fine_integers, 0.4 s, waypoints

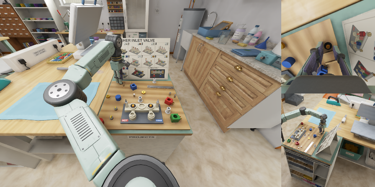R 804 144 48, 0 0 -100, 94 -34 0, 30. Base. Head 0 43. Camera 239 0 435, 73 0 -68, 0 -100 0
80412,14441,4751,-25754,-17980,-4,3036,0,0,0,-24,7500

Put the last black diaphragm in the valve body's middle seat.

80432,14424,3790,-25748,-17992,1,3036,1,7,0,-35,7497
